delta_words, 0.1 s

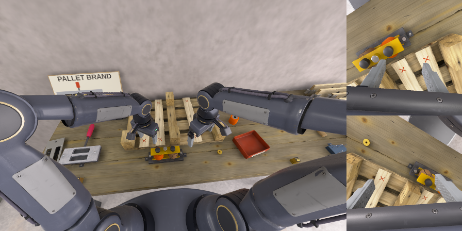R 116 489 303, 0 100 0, -78 0 -63, 110. L -120 551 330, 0 100 0, -89 0 45, 66. Base. Camera 1521, 0 76 65, 100 0 0

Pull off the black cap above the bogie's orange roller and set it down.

R left 8 down 6 near 18 ccw 9 L right 17 down 7 near 7 cw 9 B500500500
